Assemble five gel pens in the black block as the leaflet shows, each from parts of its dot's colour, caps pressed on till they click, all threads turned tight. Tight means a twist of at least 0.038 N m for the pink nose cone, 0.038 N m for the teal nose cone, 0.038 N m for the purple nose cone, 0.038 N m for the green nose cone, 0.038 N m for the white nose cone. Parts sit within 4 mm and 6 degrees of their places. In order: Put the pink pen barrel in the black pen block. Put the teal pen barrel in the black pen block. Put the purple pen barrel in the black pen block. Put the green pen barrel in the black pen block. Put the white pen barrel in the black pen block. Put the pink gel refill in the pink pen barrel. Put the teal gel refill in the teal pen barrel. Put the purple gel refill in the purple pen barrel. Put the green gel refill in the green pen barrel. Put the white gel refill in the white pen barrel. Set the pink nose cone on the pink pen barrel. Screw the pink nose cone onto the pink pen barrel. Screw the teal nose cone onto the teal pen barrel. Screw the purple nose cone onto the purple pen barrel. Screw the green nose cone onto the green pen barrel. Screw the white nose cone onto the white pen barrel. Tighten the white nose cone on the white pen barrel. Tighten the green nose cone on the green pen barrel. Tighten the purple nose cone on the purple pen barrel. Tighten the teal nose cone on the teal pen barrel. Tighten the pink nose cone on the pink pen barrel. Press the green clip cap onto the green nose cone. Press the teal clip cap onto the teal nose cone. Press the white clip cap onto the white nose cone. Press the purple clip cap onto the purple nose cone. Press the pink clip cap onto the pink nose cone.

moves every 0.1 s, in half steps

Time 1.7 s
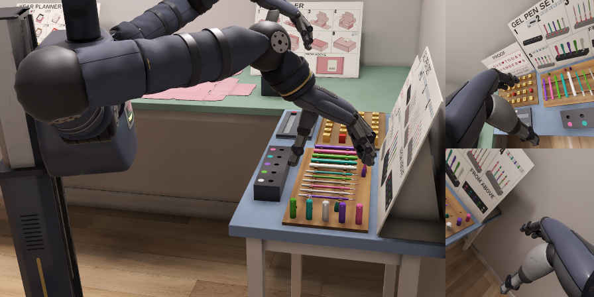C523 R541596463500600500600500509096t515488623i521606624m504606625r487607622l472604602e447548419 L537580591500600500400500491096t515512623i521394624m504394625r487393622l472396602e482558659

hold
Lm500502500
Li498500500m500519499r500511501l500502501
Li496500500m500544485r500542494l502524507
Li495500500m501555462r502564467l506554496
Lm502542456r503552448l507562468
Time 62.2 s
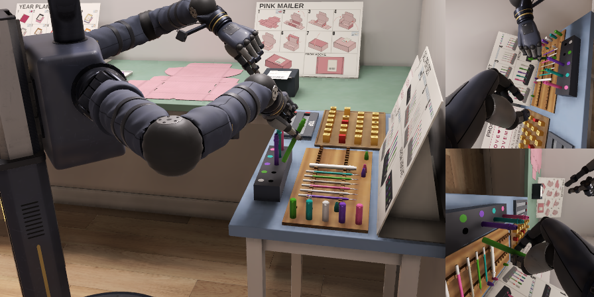C523 R537622554568570521471499596000t515536624i516556625m506545563r490543556l478542551e478585453 L518598606548588499459523588009t515470624i515437625m506456574r490460566l479461560e441582691

R456488477509482471500e423434474
R459490478511482471500e424456478
R461492478514484472500e428490481
R466496480512486475500
R469500485510488475500
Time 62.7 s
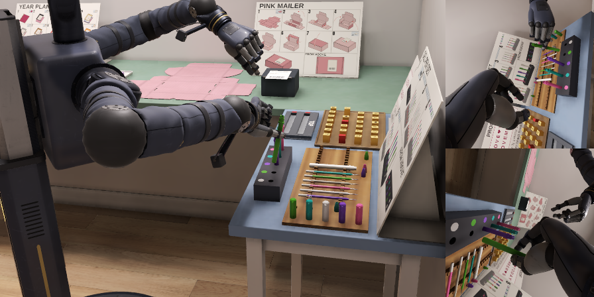C523 R527619549579547538457499590000t515536624i516556625m506545563r490543556l478542551e457577447 L518598606548587499459523588009t515470624i515437625m506456574r490460566l479461560e442582691

R476508491511486477500
R485512494513484476500
R491512499512486479500
R496514501506492487500
R499516503
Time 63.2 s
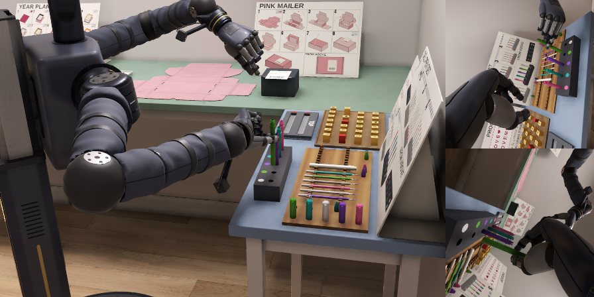C523 R524622548581530550448498585000t515536624i516556625m506545563r490543556l478542551e448595445 L518598606548588499459523588009t515470624i515437625m506456574r490460566l479461560e442582691

R499512503
R500508500e501510502
Re498510501
hold
hold
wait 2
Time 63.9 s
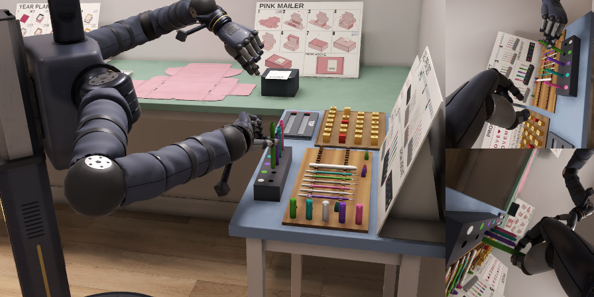C523 R524624548581530550448499585000t515536624i516556625m506545563r490543556l478542551e448597445 L518598607548587499459523588009t515470624i515437625m506456574r490460566l479461560e442582691

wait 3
R501502502
hold
R501502502503500501500e498514501
R501502502e496520501
R501504502e498516501
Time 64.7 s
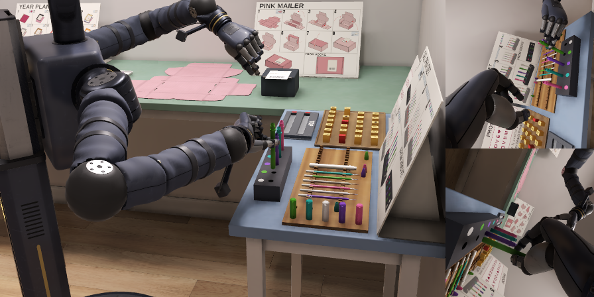C523 R524624549581530550448497585000t515536624i516556625m506545563r490543556l478542551e448599445 L518598606548587499459523588009t515470624i515437625m506456574r490460566l479461560e442582691

R501508502e501512502
R501510502e498514501
R500510500
R499510498
R500508500
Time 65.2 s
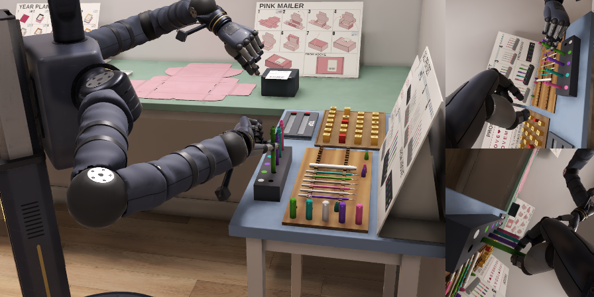C523 R524627549581530550448497585000t515536624i516556625m506545563r490543556l478542551e447602446 L518598606548587499459523588009t515470624i515437625m506456574r490460566l479461560e442582691

R500508500
R500508500
hold
hold
Rt502514495i502488496
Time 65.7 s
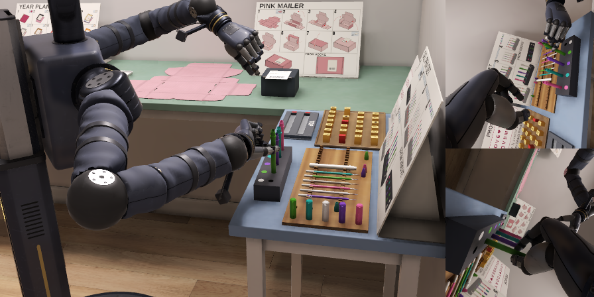C523 R524628549581530550448497585000t515536624i516556625m506545563r490543556l478542551e447603446 L518598606548587499459523588009t515470624i515437625m506456574r490460566l479461560e442582691

hold
hold
R498508501t502515495i502486495
R498518501
R500524500t503514495
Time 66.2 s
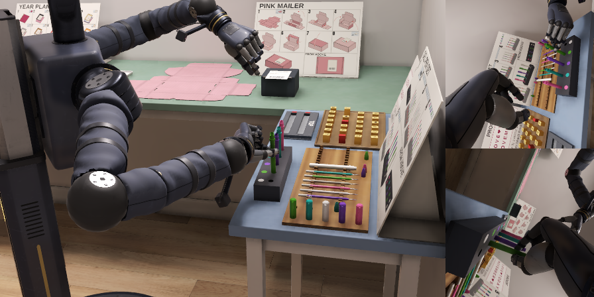C523 R524631549581530550448497585000t515537624i516556626m506545563r490543556l478542551e447604446 L518598607548587499459523588009t515470624i515437625m506456574r490460566l479461560e442582691

R500526500
R500522500
R500514500t502511496i502489496
R500508500t501504499i501496499
Rt500499500i500501500
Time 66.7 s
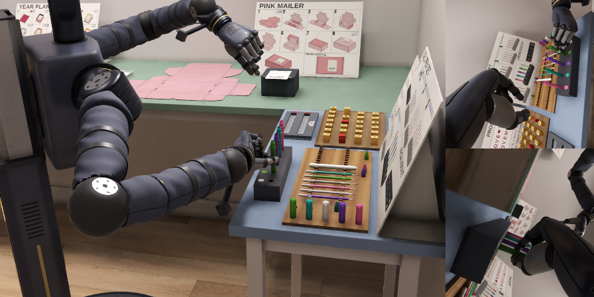C523 R524635549581530550448497585000t515535624i516557626m506545563r490543556l478542551e447606446 L518598606548587499459523588009t515470624i515437625m506456574r490460566l479461560e442582691

Rt500498500i500502500
Rt500497500i499503500
Rt500497500i499504500
hold
Rt500499500i499503500m500501503r500499502l500499501
Ri500502500m500499507r500498506l501498505
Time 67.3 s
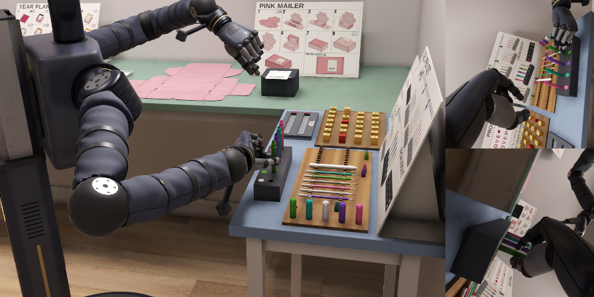C523 R524635549581530550448497585006t515532624i515561626m506545563r490543556l478542551e447606446 L518598606548587499459523588009t515470624i515437625m506456574r490460566l479461560e442582691

Rm500499504r500499505l500498504
R497500499m500499506r500499503l501498504
R492498496m500499505r500498504l501499504
R487494492l501500504
R480486486m500500503
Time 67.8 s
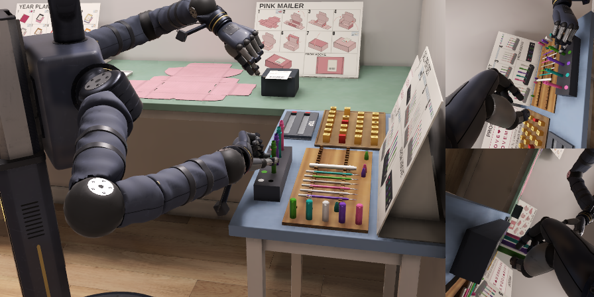C523 R523635548581530550448497585006t515532624i515563626m506543572r490539564l479539558e445606446 L518598607548588499459523588009t515470624i515437625m506456574r490460566l479461560e442582691

R476476481498502501500r500500502
R481462481493508511500r500501501
R490452484487514524500r500501501
R506450492486516528500r500501501e525404491
R518452496486516528500e537418502
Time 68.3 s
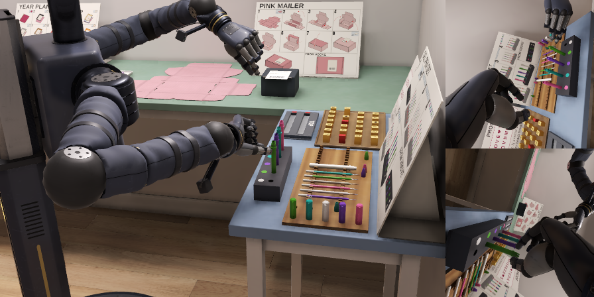C523 R519625543580545540456498590006t515531624i515563626m507544574r490540566l479539559e442590444 L518598606548587499459523588009t515470624i515437625m506456574r490460566l479461560e442581691

R534458499486516528500
R546470503489516529500
R552482509489516529500e579472515
R553492513489518529500e585492519
R554500515492518530500e586516521
